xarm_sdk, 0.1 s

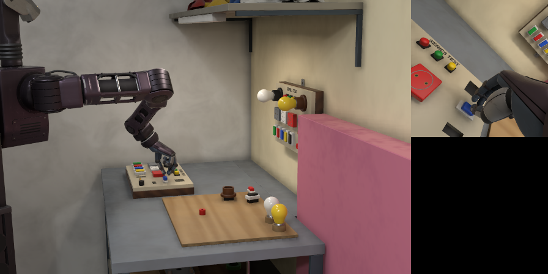R 528 -120 75, 0 0 -100, 81 -58 0, 3, tips 13 34 103, 19 49 105, 6 50 105, -9 36 47, -19 35 43. Base. Camera -833 -1565 564, 72 67 -18, 68 -74 -2
arm.set_servo_cartesian([528.4, -120.1, 74.6, -179.8, 0.0, 54.5])
arm.set_gripper_position(30)
arm.move_thumb(13.3, 33.8, 102.7)
arm.move_index(19.3, 49.0, 105.0)
arm.move_middle(5.6, 49.5, 104.8)
arm.move_ring(-8.8, 35.7, 47.4)
arm.move_little(-18.5, 35.3, 43.0)
base.move(0.0, 0.0, 0.0)

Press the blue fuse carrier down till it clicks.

arm.set_servo_cartesian([535.2, -153.7, 89.7, -179.9, 0.0, 56.6])
arm.set_gripper_position(669)
arm.move_thumb(12.2, -0.2, 104.5)
arm.move_index(19.9, 78.6, 105.1)
arm.move_middle(5.2, 78.8, 105.5)
arm.move_ring(-8.8, 34.0, 53.2)
arm.move_little(-17.4, 32.6, 48.2)
base.move(0.0, -0.1, 0.0)
